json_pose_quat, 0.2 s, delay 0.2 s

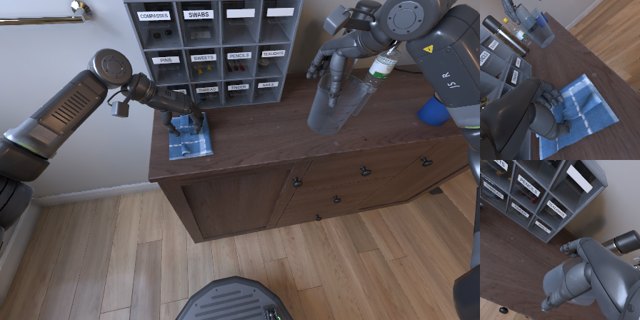R 540 -300 165, 0 0 -100, 100 0 0, 96, tips 15 -12 123, 21 106 124, 4 106 125, -13 107 122, -28 104 102. L 587 45 23, 0 -9 -100, -3 100 -9, 39, tips 15 -20 124, 21 -74 125, 4 -74 125, -12 -75 122, -28 -76 109. Camera 165 -17 439, 57 -14 -81, -19 -98 3
{"right": {"position": [0.540, -0.300, 0.165], "rotation": [0.001, -0.707, -0.707, 0.000], "gripper": 0.096, "thumb": [0.015, -0.012, 0.123], "index": [0.021, 0.106, 0.124], "middle": [0.004, 0.106, 0.125], "ring": [-0.013, 0.107, 0.122], "little": [-0.028, 0.104, 0.102]}, "left": {"position": [0.587, 0.045, 0.023], "rotation": [0.000, 0.014, -0.999, 0.044], "gripper": 0.039, "thumb": [0.015, -0.020, 0.124], "index": [0.021, -0.074, 0.125], "middle": [0.004, -0.074, 0.125], "ring": [-0.012, -0.075, 0.122], "little": [-0.028, -0.076, 0.109]}}

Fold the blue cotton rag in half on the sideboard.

{"left": {"position": [0.583, 0.051, 0.017], "rotation": [0.000, 0.014, -0.999, 0.042], "gripper": 0.029, "thumb": [0.015, -0.026, 0.124], "index": [0.021, -0.070, 0.125], "middle": [0.004, -0.069, 0.125], "ring": [-0.012, -0.069, 0.122], "little": [-0.028, -0.071, 0.109]}}
